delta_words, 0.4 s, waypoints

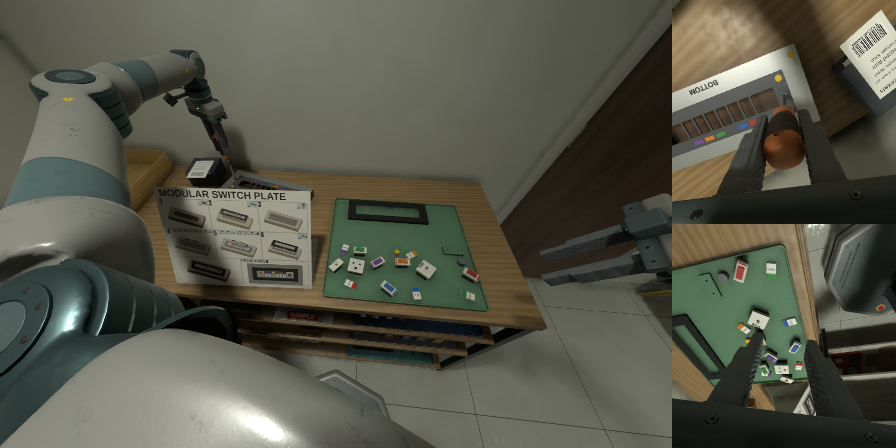R 410 389 219, -38 90 19, -45 0 -89, 46. L -412 468 747, 0 100 0, -84 0 54, 32. Base. Head 27 50. Camera 671, 0 77 64, 100 0 0

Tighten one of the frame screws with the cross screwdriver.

R right 0 tipaway 0 L right 1 down 8 ccw 9 close 10 B500500500
